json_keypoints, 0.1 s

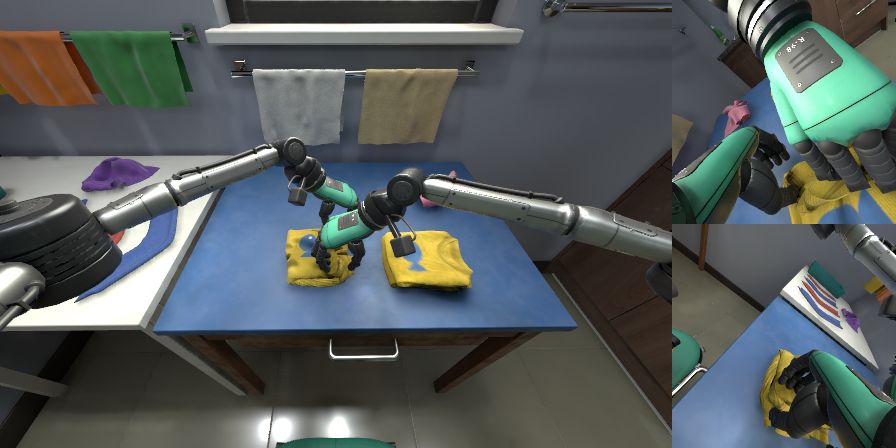R 474 -7 798, -1 0 -100, 3 100 0, 35, tips 15 22 124, 21 71 125, 4 72 125, -13 72 122, -28 74 109. L 589 -11 795, 0 1 -100, -10 99 1, 35, tips 15 -22 124, 21 -72 125, 4 -72 125, -12 -72 122, -27 -74 110. Base. Head 0 33. Camera 182 0 1218, 70 0 -71, 0 -100 0
{"right": {"points": [475.3, -7.5, 917.6, 473.6, -34.5, 797.5, 475.3, 20.5, 797.7], "thumb": [15.0, 21.7, 124.2], "index": [21.1, 71.3, 125.3], "middle": [4.4, 72.0, 125.3], "ring": [-12.7, 71.9, 122.0], "little": [-27.9, 74.2, 108.9]}, "left": {"points": [588.8, -12.4, 915.1, 585.9, 15.9, 795.4, 591.6, -38.8, 794.9], "thumb": [14.9, -21.7, 124.1], "index": [20.8, -71.5, 125.1], "middle": [4.0, -71.8, 125.2], "ring": [-12.3, -72.3, 121.6], "little": [-27.4, -74.1, 109.6]}, "base": [0.0, 0.0, 0.000], "head": [-0.001, 0.577]}

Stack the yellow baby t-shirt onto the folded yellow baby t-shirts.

{"right": {"points": [474.9, -7.9, 919.8, 473.3, -35.0, 799.7, 475.0, 19.9, 799.9], "index": [21.1, 71.2, 125.3], "middle": [4.4, 72.7, 125.3], "ring": [-12.7, 72.1, 122.0], "little": [-27.8, 74.2, 108.8]}, "left": {"points": [589.0, -14.1, 917.6, 586.1, 14.3, 797.9, 591.9, -40.4, 797.4], "thumb": [14.7, -21.5, 124.2], "index": [20.7, -71.5, 125.1], "middle": [4.2, -72.2, 125.4], "ring": [-12.7, -71.5, 122.0], "little": [-27.4, -74.3, 109.6]}, "base": [0.0, 0.1, 0.000]}
